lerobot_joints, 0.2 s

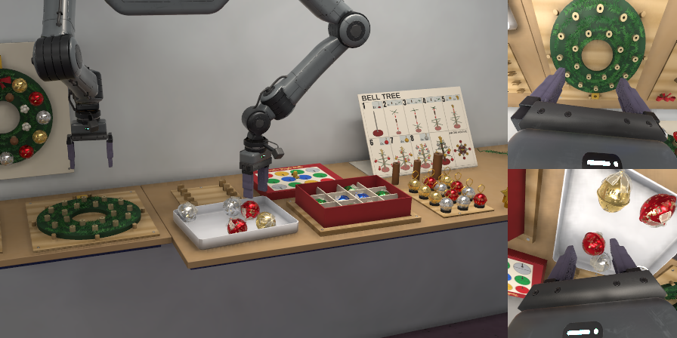R joints 8 55 -100 108 1 -53 50, 37 -240 98, 0 0 -100, -71 71 0, 62. L joints -52 3 -10 123 17 -70 -7, 119 220 179, 0 0 -100, 0 100 0, 94. Torso joints 706. Base. Camera -1883 118 818, 93 -17 -32, -18 -98 0
{"right_j1.pos": 7.9, "right_j2.pos": 55.1, "right_j3.pos": -100.2, "right_j4.pos": 108.1, "right_j5.pos": 0.9, "right_j6.pos": -52.6, "right_j7.pos": 50.1, "right_grip.pos": 66, "left_j1.pos": -51.8, "left_j2.pos": 3.4, "left_j3.pos": -9.7, "left_j4.pos": 122.7, "left_j5.pos": 16.6, "left_j6.pos": -70.3, "left_j7.pos": -7.0, "left_grip.pos": 100, "t1.pos": 705.6, "forward.pos": 0.0, "left.pos": 0.0, "turn_left.pos": 0.0}

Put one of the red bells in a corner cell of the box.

{"right_j1.pos": 5.9, "right_j2.pos": 53.9, "right_j3.pos": -97.3, "right_j4.pos": 106.6, "right_j5.pos": 0.1, "right_j6.pos": -52.4, "right_j7.pos": 56.2, "right_grip.pos": 66, "left_j1.pos": -51.8, "left_j2.pos": 3.4, "left_j3.pos": -9.7, "left_j4.pos": 122.8, "left_j5.pos": 16.6, "left_j6.pos": -70.3, "left_j7.pos": -7.0, "left_grip.pos": 100, "t1.pos": 705.5, "forward.pos": 0.1, "left.pos": 0.0, "turn_left.pos": 0.0}
